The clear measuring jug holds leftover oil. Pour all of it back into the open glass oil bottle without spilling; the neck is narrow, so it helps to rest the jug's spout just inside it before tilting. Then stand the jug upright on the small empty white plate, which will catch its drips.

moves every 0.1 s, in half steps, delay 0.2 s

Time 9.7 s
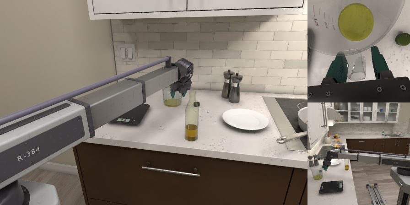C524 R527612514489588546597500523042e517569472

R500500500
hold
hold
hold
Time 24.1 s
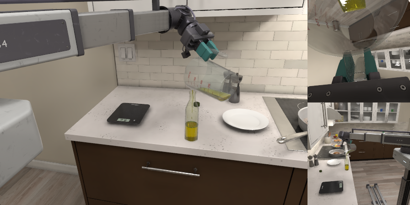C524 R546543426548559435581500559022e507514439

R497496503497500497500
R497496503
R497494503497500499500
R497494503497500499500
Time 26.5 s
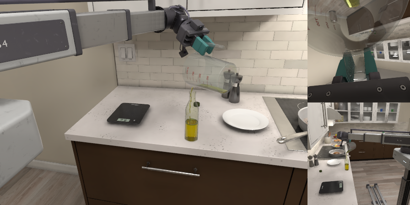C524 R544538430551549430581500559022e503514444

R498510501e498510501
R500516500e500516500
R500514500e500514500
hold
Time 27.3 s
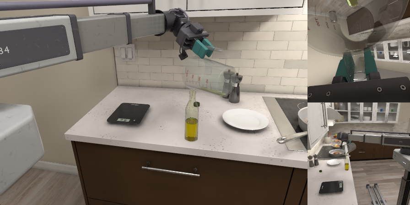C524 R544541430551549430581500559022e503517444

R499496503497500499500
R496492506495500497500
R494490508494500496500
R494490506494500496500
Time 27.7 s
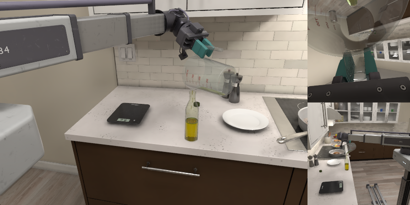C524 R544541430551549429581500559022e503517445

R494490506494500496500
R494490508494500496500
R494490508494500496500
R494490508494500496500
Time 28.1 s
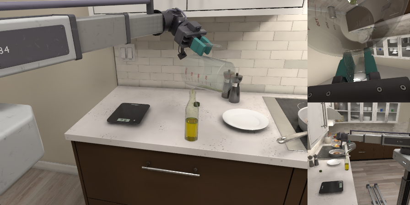C524 R542539431553544428581500559022e502517446

R494488508494500496500
R496490508494500496500
R497494503
R498496501
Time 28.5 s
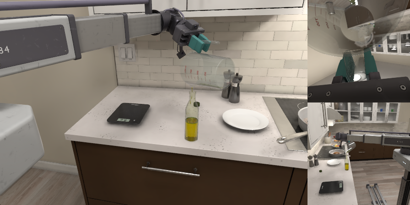C524 R541537433554540426581500559022e500517449

hold
hold
hold
hold
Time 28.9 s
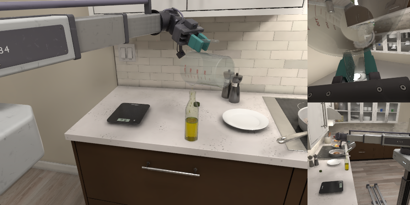C524 R541536433554539426581500559022e500517449

R500500500
R500506500e500508500
R500516500e500518500
R500522500e500524500
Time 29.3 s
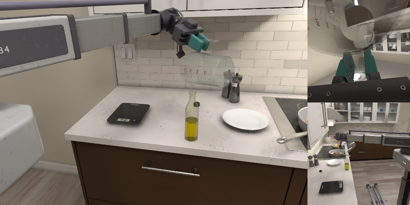C524 R541536433554539426581500559022e500517449

R500516500e500516500
hold
hold
hold
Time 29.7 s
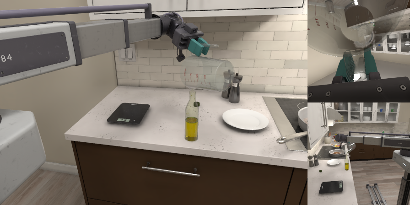C524 R541540433554539426581500559022e500520449

hold
R496492506495500497500
R492486509492500496500
R491484511492500494500
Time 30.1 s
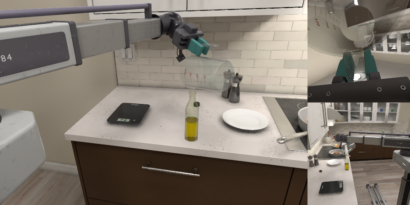C524 R541540433554539426581500559022e500520449

R491484511492500494500
R491482511492500494500
R491482511492500494500
R493486511494500494500
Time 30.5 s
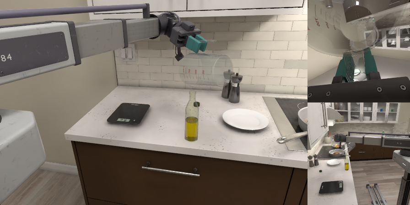C524 R539537436555533424581501559022e498520452

R496490508494500496500
R497494503
hold
hold
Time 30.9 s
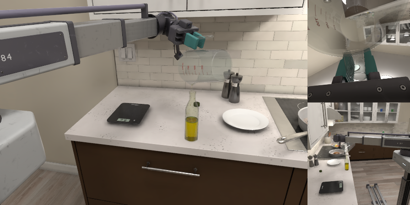C524 R538534437556528422581501559022e497520455

hold
hold
hold
hold
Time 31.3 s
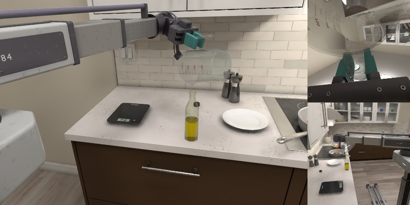C524 R538534437556528422581501559022e496520455

hold
hold
hold
hold
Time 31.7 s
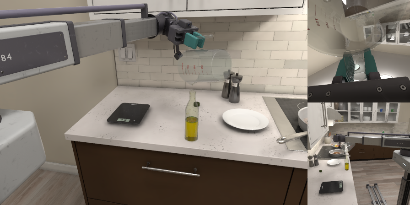C524 R538534437556528422581501559022e496520455

hold
hold
hold
hold
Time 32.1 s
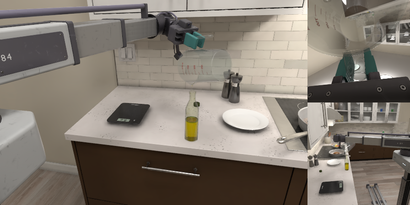C524 R538534437556528422581501559022e496520455

hold
hold
hold
hold
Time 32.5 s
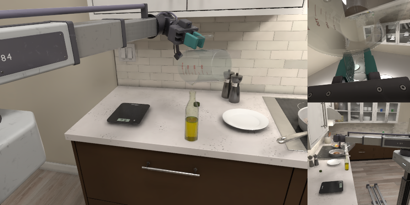C524 R538534437556528422581501559022e496520455

hold
hold
hold
hold
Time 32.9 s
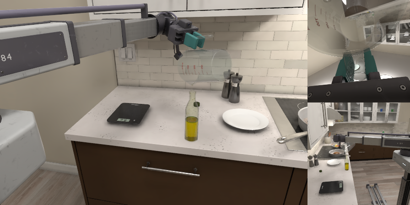C524 R538534437556528422581501559022e496520455

hold
hold
hold
hold
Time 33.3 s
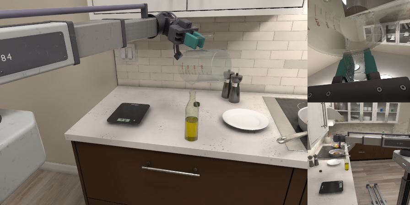C524 R538534437556528422581501559022e496520455

hold
hold
hold
hold
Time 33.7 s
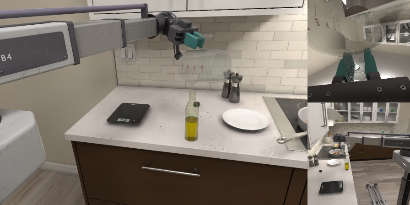C524 R538534437556528422581501559022e496520455

hold
hold
hold
hold
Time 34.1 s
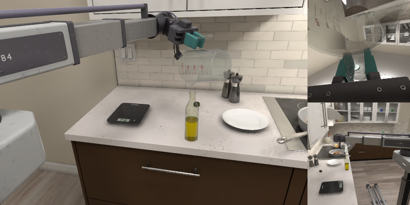C524 R538534437556528422581501559022e496520455

hold
hold
hold
hold
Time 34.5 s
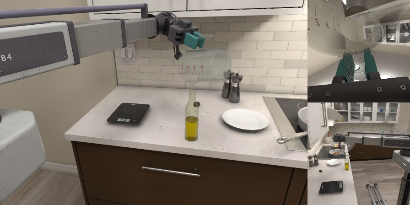C524 R538534437556528422581501559022e496520455

R500498500
R500488500e500490500
R500472500e500474500
R500456500e500458500
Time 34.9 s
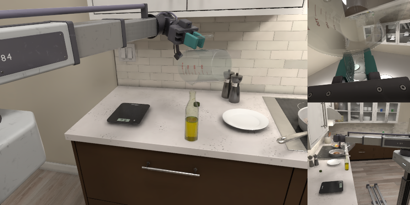C524 R538534437556528422581501559022e496520455

R500450500e500452500
R500454500e500454500
R500468500e499470498
hold
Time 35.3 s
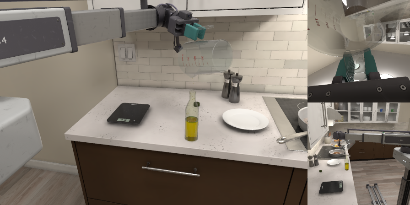C524 R538526438556528422581501559022e496513455

hold
hold
hold
hold
